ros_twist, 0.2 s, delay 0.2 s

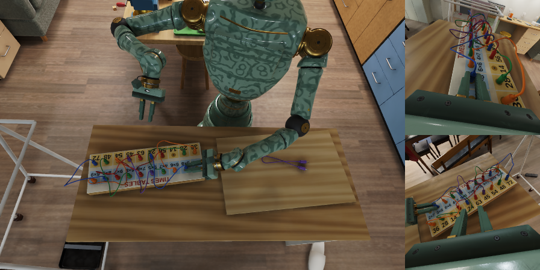R 492 -282 1077, 70 6 -71, 9 -100 1, 25. L 582 -77 937, 30 -84 -46, -94 -33 -1, 13. Base. Camera 877 44 1849, -45 -11 -89, -32 95 4

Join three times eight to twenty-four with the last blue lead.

right_twist: {linear: {x: 0.000, y: 0.000, z: 0.000}, angular: {x: 0.00, y: 0.00, z: 0.00}}
right_gripper: {position: 0.025}
left_twist: {linear: {x: 0.000, y: 0.000, z: 0.006}, angular: {x: 0.00, y: 0.00, z: 0.00}}
left_gripper: {position: 0.025}
cmd_vel: {linear: {x: 0.000, y: 0.000}, angular: {z: 0.00}}
